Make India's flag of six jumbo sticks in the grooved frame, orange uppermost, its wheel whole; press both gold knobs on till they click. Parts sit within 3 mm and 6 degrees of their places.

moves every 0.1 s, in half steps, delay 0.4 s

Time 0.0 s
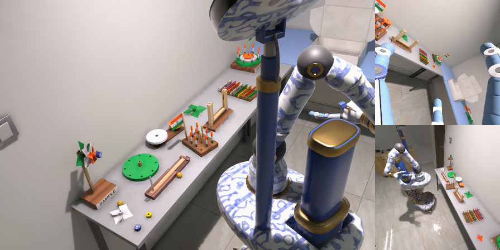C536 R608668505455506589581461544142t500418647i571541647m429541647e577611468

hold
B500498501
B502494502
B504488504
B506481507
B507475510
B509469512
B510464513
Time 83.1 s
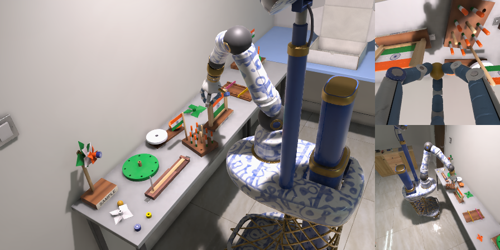C536 R506720607481596520404487475018t500483645i514508646m485509646e526614529

R546500598502518501500
R543504593503518500500
R540508583503516500500
R532512564502512501500
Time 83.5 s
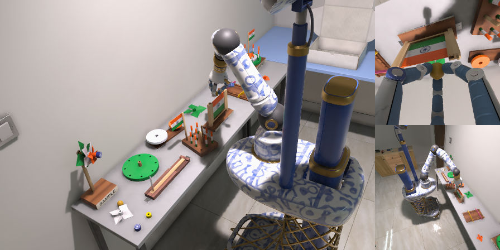C536 R517720628485596523402488488018t500483645i514509646m485508646e520622545

R520512543502508501500
R510508520
R502502504501502498500
R500498500
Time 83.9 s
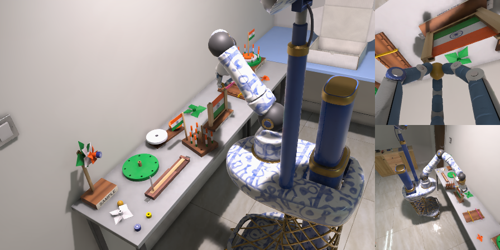C536 R527722648488596524401488500018t500483645i514509646m485508646e518631560

hold
R498502499
R500510493
R501518486
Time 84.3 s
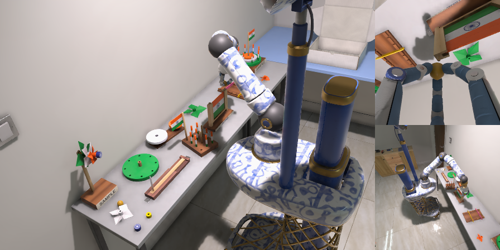C536 R529723652489596525401488503018t500483645i514509646m485508646e518633562

R500514490
R498508499501500498500
R499506504
R499506504
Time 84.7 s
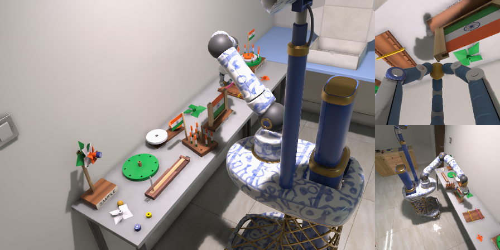C536 R529725651489596525401488503018t500483645i514509646m485508646e517632561

R502506501
R501508498
hold
Ri469482475m535480471
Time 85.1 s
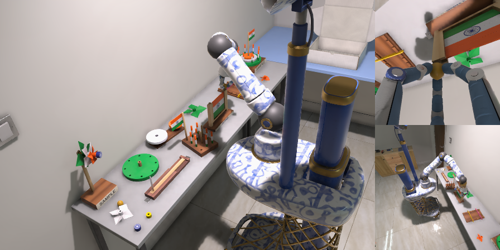C536 R528727650490596526401489503018t500483645i514509646m485508646e517633562

hold
hold
R502508501
R502516501
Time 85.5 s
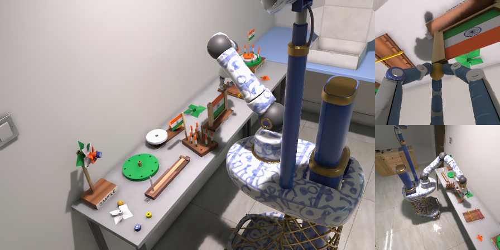C536 R528728650490596526401489503018t500483645i513510645m484508646e517633562

R500518500
R500518500
R499522502t499525485i470481475m535480470
R500522503t500526484i469479473m535481472
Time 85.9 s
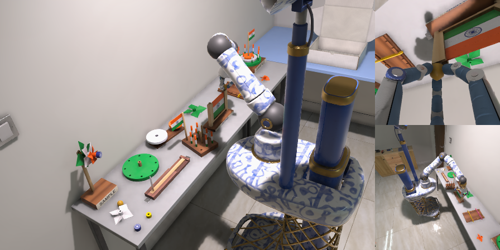C536 R529729650490596526401489503018t500483645i513510645m484508646e516634562

hold
hold
R498514503
R498506503
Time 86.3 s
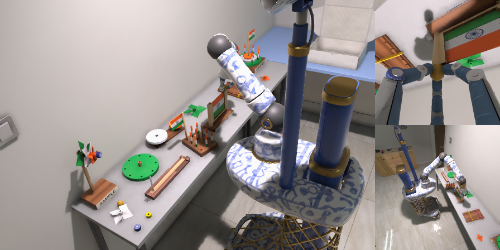C536 R529730650489596527401488502017t500484644i512510645m483509645e517634563

R499500502
R500496503
R500496503
hold
hold
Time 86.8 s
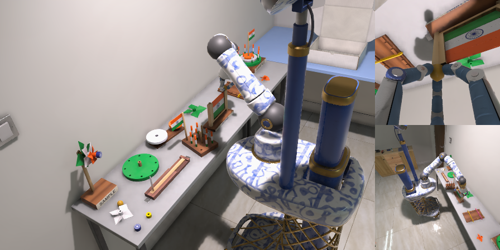C536 R529730650490596526401488503018t500484644i512510645m484509645e516634562

R500498503t500514493i482489489m519489489
R500500503t500501500i499500500m501500500
Rt500499500i501500500m499500500
Rt500499500i501500500m499501500
Rt500498499i501500499m499500499
Rt500498500m498501500
Rt500492500i508504500m493504500
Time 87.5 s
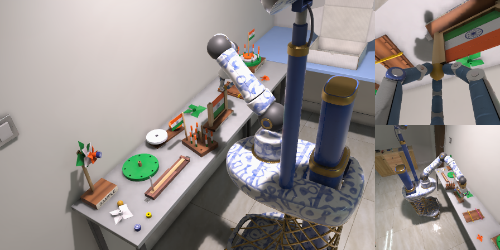C536 R529729650490596526401489503022t500481645i515511646m482510646e516634562

Rt500491501i510504501
Rt500494501i510504501
Ri504501501m498502501
R498486499t500499501
R500466500
R500438497499498502500
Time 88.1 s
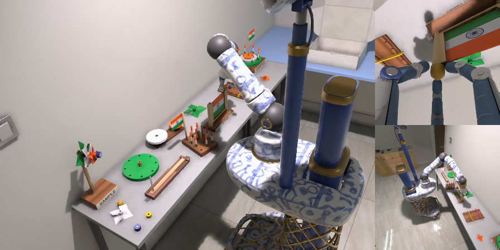C536 R529730650490596526401489503038t500473646i523514646m476513646e516634563

R498416496
R479422474
R454446445498498499500e501462436
R437472424
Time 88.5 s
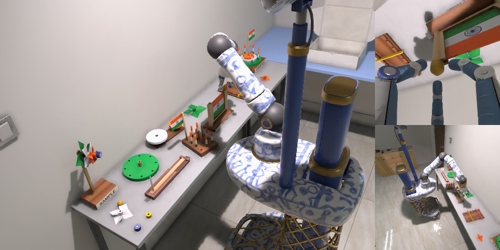C536 R529724650490596526401489502041t500471647i525515647m475514647e517631560

R431490415497498500500
R428500413
R428502413497498500500
R430500414
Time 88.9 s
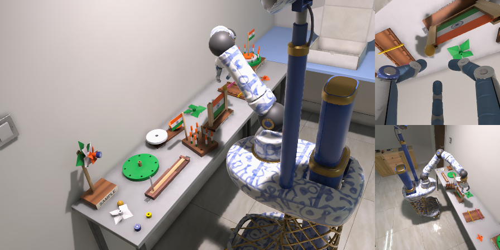C536 R522710642489596525401488501041t500471647i525515647m475514647e518624547

R430500414497498500500
R428500413
R430500414497498500500
R430500414
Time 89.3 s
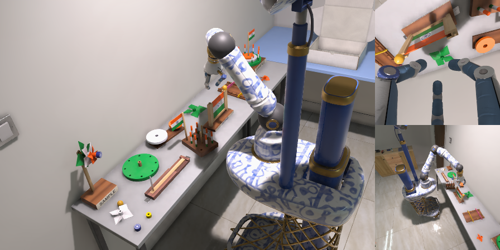C536 R506710624488596524401488500041t500471647i525515647m475514647e517619530

R430502414497498498500e499504442
R428502413e498506443
R430500414497498500500e498510443
R430500414
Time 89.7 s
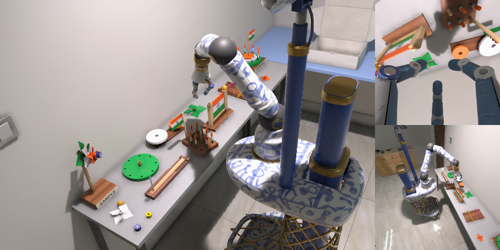C536 R490709605487596524401487499041t500471647i525515647m475514647e516619515

R431502415497498500500
R430506414
R430512414497498500500
R431518415
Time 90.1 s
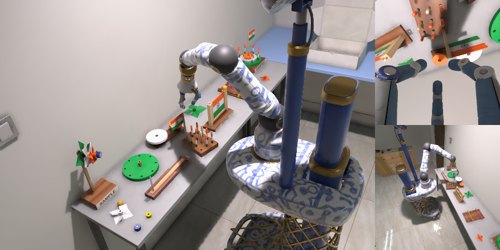C536 R474710586487597522401488498041t500471647i525515647m475514647e516621502

R432524418498498503500e487524465
R433532419498496503500e486526469
R435536420e480534470
R435538420497498500500
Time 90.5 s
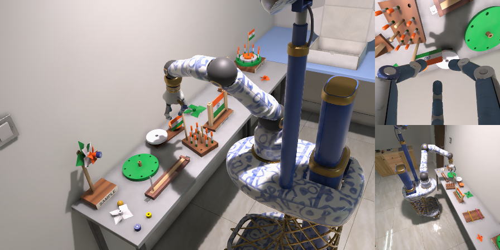C536 R458711568487597521401488497041t500471647i525515647m475514647e512627490

R435540420
R437542422497498500500
R435540420
R435540420499498502500
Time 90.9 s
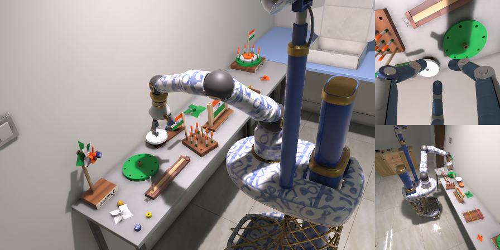C536 R443719550486597520401487496041t500471647i525515647m475514647e508635483

R435540420499498502500
R434540422
R435540423498498503500
R435542423
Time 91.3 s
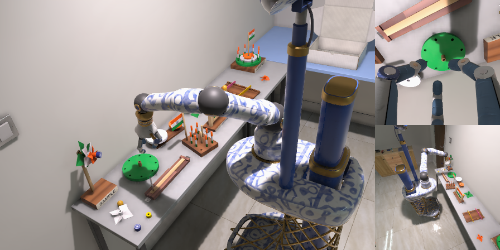C536 R428728532486597519401487495041t500471647i525515647m475514647e502646477

R434542425498498503500
R441552432496498502500
R451564445
R467560465499498502500
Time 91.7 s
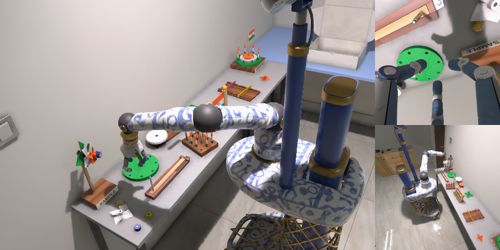C536 R413737515486597519401487494041t500471647i525515647m475514647e496659474

R480548480499498502500
R492528491
hold
hold
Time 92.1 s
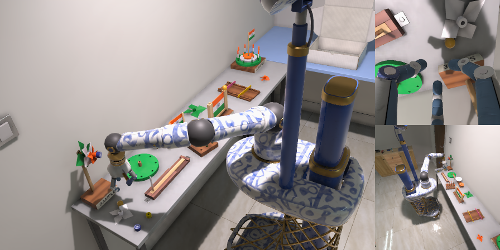C536 R402750501485597517401486493041t500471647i525515647m475514647e489674477

R499498502
hold
R497504500
R491518496503498500500
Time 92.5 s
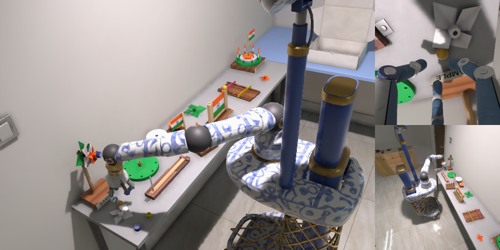C536 R400755499485597517401486492041t500471647i525515647m475514647e489676477

R485530493504496501500
R486534495
R492530497
R497528500500500500500
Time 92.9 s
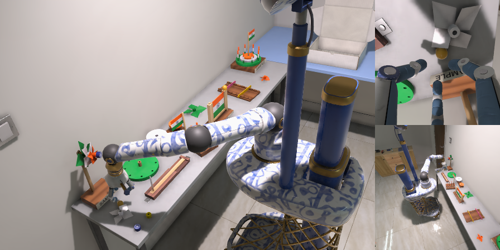C536 R399756499485597517401486492041t500471647i525515647m475514647e488678478

R500526500
R501514498
hold
hold
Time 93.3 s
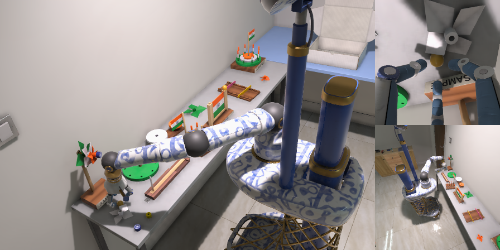C536 R397763498484597519401486490041t500471647i525515647m475514647e486684480

hold
R500510500t500503500i497498500m503498500
R501518498t500508498i491495497m509495497
Rt500502500i499499500m502499500
R498508499t500506498i493496497m508495497
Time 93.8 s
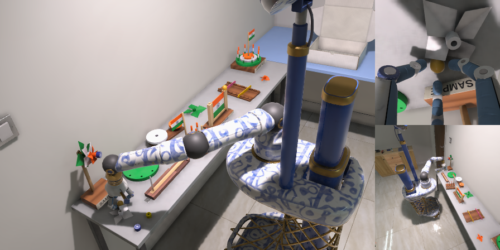C536 R397765498484597519401486490041t500471647i525515647m475514647e486685480

Rt500497501i502501501m498501501
Ri502501501
hold
R500504500t500495503
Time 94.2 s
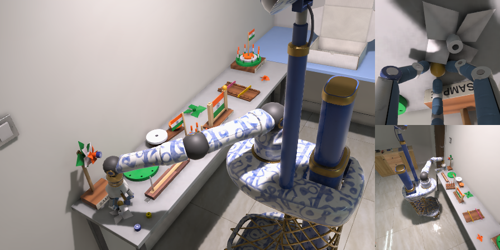C536 R397767498484597519401486490031t500477646i520512645m480512646e486687480

R501502498t500495503
R502500497t500494503
R504500495
Rt500494502
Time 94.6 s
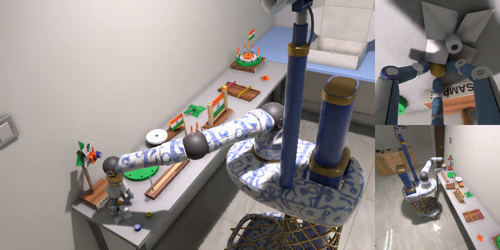C536 R397767498485597519401486490031t500477645i521512646m479512646e486687480

Rt500494502
hold
Rt500496501
Rt500505500i495497500m505497500
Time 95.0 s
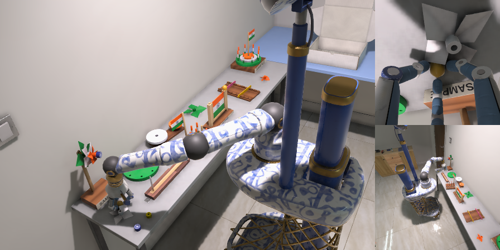C536 R397767497484597519401486490033t500476647i522513646m479512646e486686479

Rt500511500i491494500m510494500
Ri490494500
Rt500504498i495497497m505497497
Rt500513491i481488487m517491488
Rt500524484i470481475m528484477
Rt500527483i467480473m531483475
